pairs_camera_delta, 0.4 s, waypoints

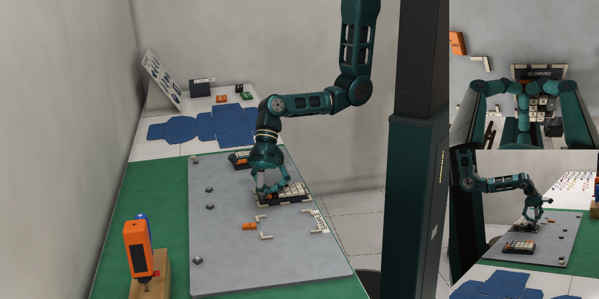R 124 124 1255, 10 91 40, 43 -40 81, 8, tips 0 -13 137, 10 6 137, -10 6 137. Base. Camera 663, -9 -91 -39

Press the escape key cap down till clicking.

position x=+0 y=+0 z=+0 grip=-6 thumb thumb_x=+0 thumb_y=+3 thumb_z=-2 index index_x=-4 index_y=-2 index_z=-3 middle middle_x=+4 middle_y=-2 middle_z=-3 | base forward=+0 left=+0 turn_left=+0.0
